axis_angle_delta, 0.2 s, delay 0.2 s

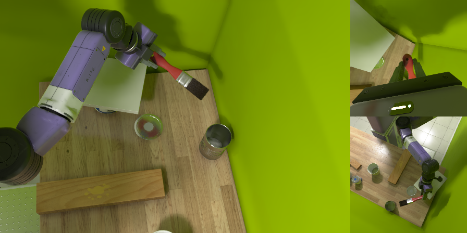R 413 -664 266, 18 -54 -82, 57 -62 54, 30. Camera -161 -523 1115, 41 -17 -90, -16 -98 12

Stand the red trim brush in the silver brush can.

position: -1.0 -5.3 2.2; rotation: -0.42 -0.62 -0.67 17.7; gripper: 0.0
